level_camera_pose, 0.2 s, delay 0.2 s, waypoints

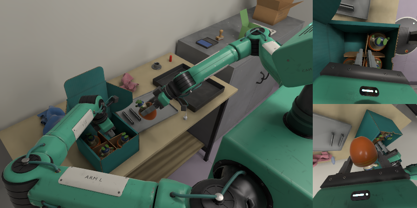R -15 709 742, -74 67 -7, -14 -25 -96, 75. L -165 786 663, 23 96 18, 61 1 -79, 14. Base. Camera 906, 3 68 74, 100 -4 0
R496677436426567493486475404075 L459696416523596518561501421014 B500500500

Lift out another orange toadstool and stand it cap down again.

R497677436426567493486475404073 L460699415
